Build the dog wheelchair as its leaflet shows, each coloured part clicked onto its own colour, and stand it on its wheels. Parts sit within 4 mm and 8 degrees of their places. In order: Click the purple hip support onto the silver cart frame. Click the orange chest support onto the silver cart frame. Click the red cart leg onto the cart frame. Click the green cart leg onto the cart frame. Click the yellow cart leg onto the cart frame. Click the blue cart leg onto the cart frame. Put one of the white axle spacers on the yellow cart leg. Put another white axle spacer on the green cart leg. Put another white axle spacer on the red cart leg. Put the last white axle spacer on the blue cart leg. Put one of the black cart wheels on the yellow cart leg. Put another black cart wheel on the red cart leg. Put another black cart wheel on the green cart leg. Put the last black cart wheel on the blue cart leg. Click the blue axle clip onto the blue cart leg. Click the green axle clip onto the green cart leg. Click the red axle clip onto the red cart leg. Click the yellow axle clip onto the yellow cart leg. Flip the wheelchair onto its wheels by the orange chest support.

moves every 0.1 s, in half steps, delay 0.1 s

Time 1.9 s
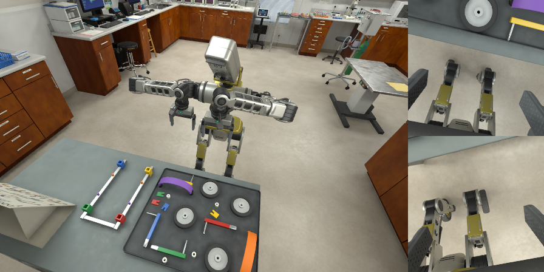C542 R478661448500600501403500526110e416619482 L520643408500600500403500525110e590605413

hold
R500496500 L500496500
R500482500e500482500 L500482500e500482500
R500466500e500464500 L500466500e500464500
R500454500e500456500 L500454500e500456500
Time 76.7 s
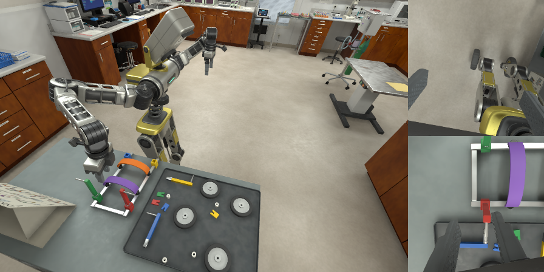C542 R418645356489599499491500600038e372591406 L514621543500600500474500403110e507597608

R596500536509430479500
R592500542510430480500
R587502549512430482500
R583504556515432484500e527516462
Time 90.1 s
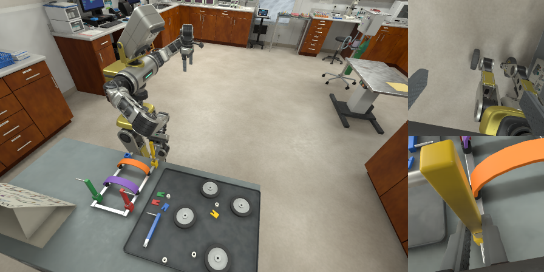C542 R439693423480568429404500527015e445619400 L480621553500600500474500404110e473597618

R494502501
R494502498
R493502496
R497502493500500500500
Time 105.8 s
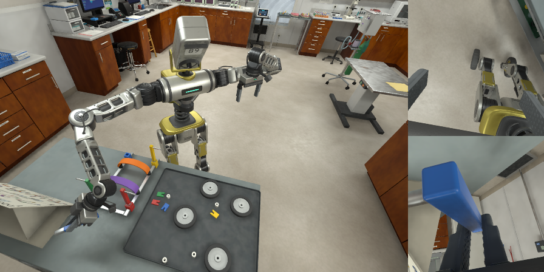C542 R380684322433564462549500413015e384616398 L562621463500600500413500450110e603597514

hold
R500498500
R502484501
R503468507502498497500
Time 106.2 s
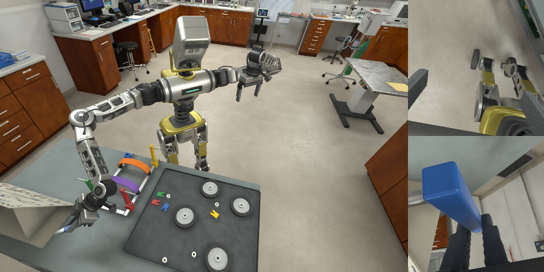C542 R380683322433564462549500413015e384616399 L562621463500600500413500450110e603597514

R510448525509492487500
R520434546515486476500
R533446578526480464500
R543470604534474455500
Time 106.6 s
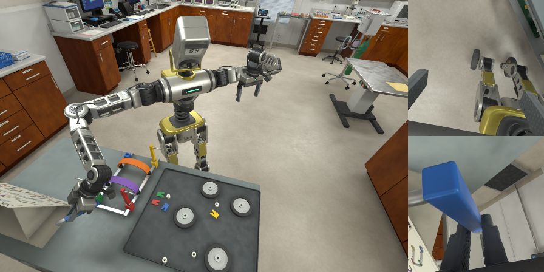C542 R385671332449579464558500418015e373615411 L562621463500600500413500450110e603597514

R546488620538470456500
R545498626540470457500
R540504630542472461500e472534577
R536506633542474465500
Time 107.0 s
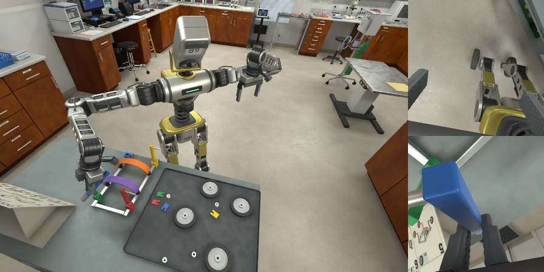C542 R394670359484597482574500433015e364621429 L562621463500600500413500450110e603597514

R532506635542476468500
R524506637546476470500
R516508637545474472500e487496568
R511508638544476476500e487470568
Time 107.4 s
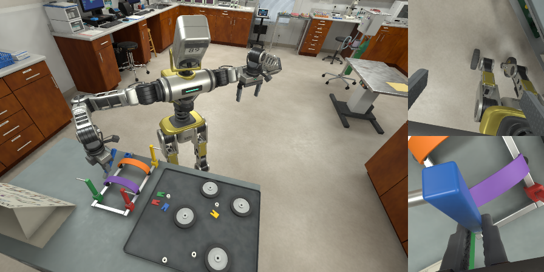C542 R399671388507599512586500449015e361625444 L562621463500600500413500450110e603597514

R505510639545476479500e489446565
R499514638546476480500e493438555
R492526630545478482500e500446545
R489540621543480485500e502464527
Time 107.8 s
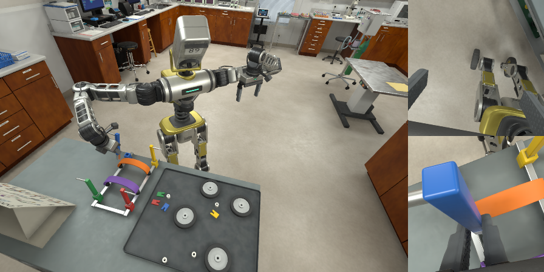C542 R400675417517588544594500465015e360613457 L562621463500600500413500450110e603597514

R488558597534484488500e502486508
R488570566523488494500e498494492
R492560535514492497500e498504482
R497540512
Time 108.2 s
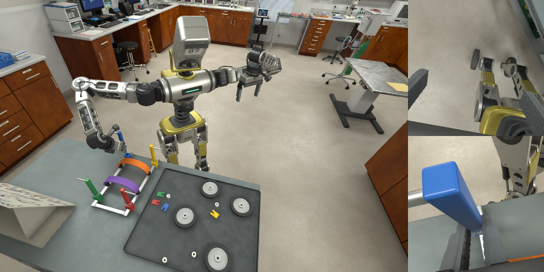C542 R397688432517577562596500474015e360612456 L562621463500600500413500450110e603597514

R499520502
hold
R500500500
R500500500
R500502500
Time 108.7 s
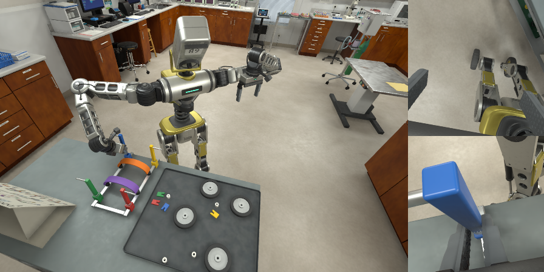C542 R397691433516577562597501474015e360612454 L562621463500600500413500450110e603597514

R502506501
R503510502500502500500
R503510502
R502510501
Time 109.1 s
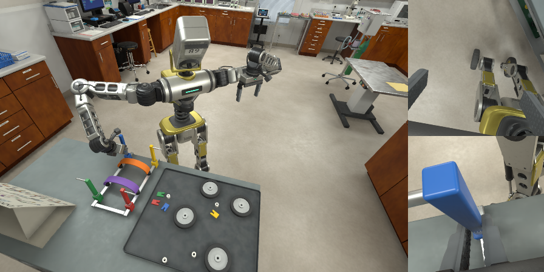C542 R398692433517577562596501473015e360613454 L562621463500600500413500450110e603597514

R500512500
R500512500
hold
hold
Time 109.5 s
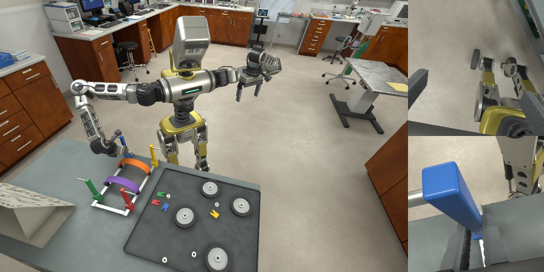C542 R398694433517577562596501473015e360613452 L562621463500600500413500450110e603597514

R500500500
hold
R500502500
R500508500
R500516500
R500518500
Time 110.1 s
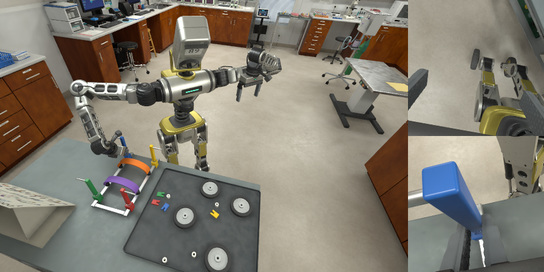C542 R398696433517577562596501473015e360613451 L562621463500600500413500450110e603597514

R500518500
R500518500
R500518500
R498524499
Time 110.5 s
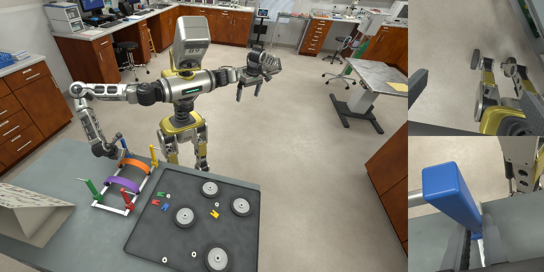C542 R398699433517576563596501473015e360613449 L562621464500600500413500450110e603597514

R500526500e499510494
R500526500
hold
R500516500
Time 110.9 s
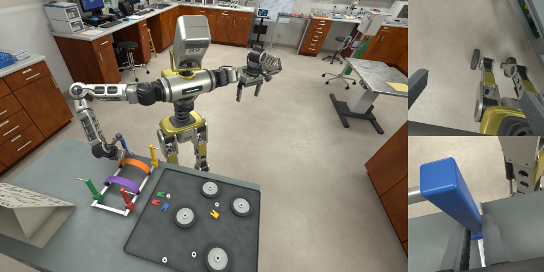C542 R398699433517575564596501474015e360614448 L562621464500600500413500450110e603597514

R498506499
R500498500
R500492500
R500490500
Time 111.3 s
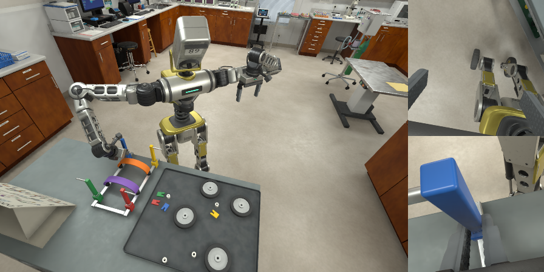C542 R398699433517576563596501473015e360614449 L562621463500600500413500450110e603597514

hold
hold
hold
R501502498
R501506498
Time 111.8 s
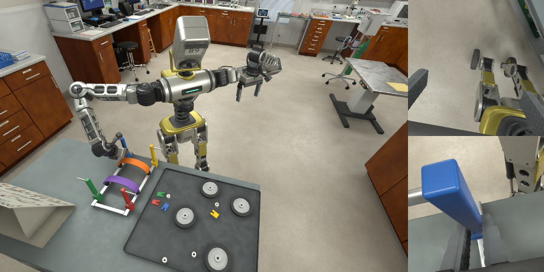C542 R398698433516576563596501473015e360614449 L562621463500600500413500450110e603597514

hold
R499502497498500499517
hold
hold
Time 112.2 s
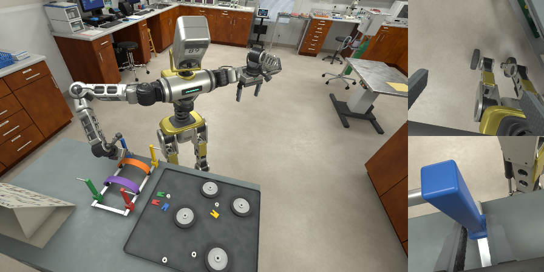C542 R398699433517576562596500473032e360614449 L562621463500600500413500450110e603597514

hold
R500498500
R497488491
R494474480
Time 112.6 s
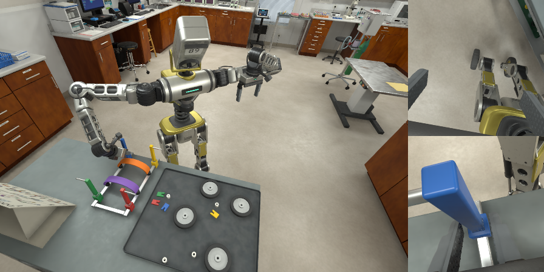C542 R397698432517576562596500473032e360613450 L562621463500600500413500450110e603597514

R497448465495496497500e500502514
R504428450488488492506e501504513
R524436437475472484500e502506501
R546458425464460474500e499512483
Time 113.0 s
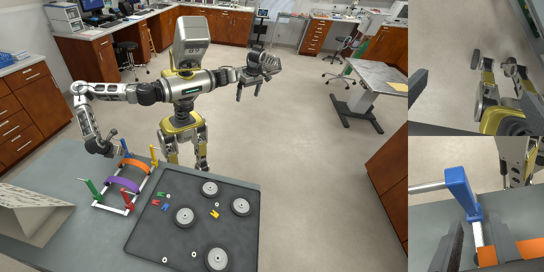C542 R399685422516582556598491484038e360614451 L562621463500600500413500450110e603597514

R561478420457452470500e502520471
R565488421456452469500e504520464
R570496424457452470500e503516462
R577500426457452470500e505516458
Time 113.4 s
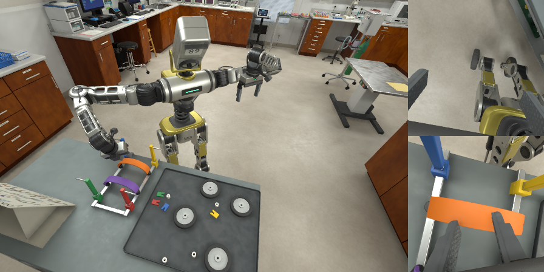C542 R413682405520592534592471525038e360618444 L562621463500600500413500450110e603598514

R583500427456454469500
R585502431457454467500
R589504436457452467500
R592504435456452469500
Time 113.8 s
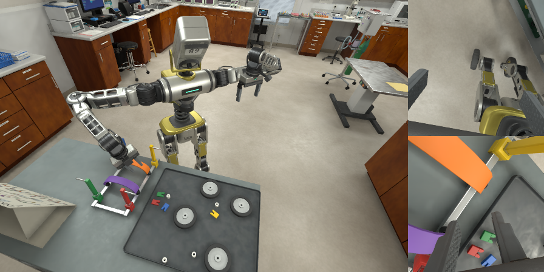C542 R432682390534593512568467565038e363619433 L562621463500600500413500450110e603597514

R595508442456454469500
R596512448457454467500
R597522453457452467500
R595536459456454469500
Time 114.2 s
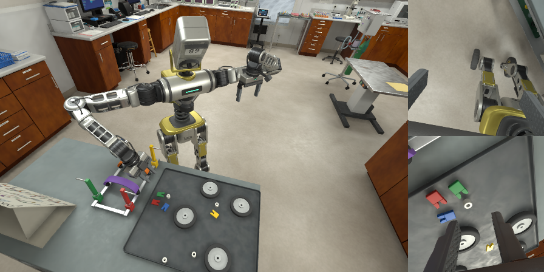C542 R453685378553585499532481593038e368618420 L562621463500600500413500450110e603597514

R580558468462462473500
R559574479473470480500
R534566488484484487500
R512548496493494496500
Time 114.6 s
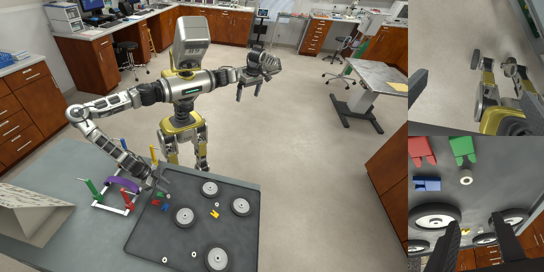C542 R466697373566575495508499600038e377618406 L562621463500600500413500450110e603597514

R500526500498500499500
R497510501
hold
hold
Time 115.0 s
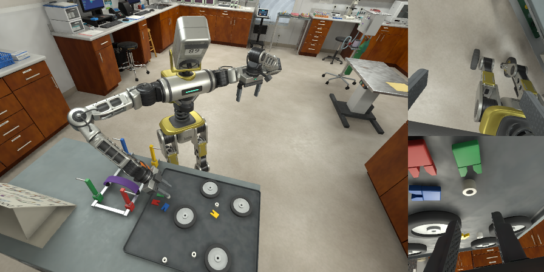C542 R466701373567574494508500600038e378619405 L562621463500600500413500450110e603597514

R500514500500500500496
R500528500
R500540500
R500546500
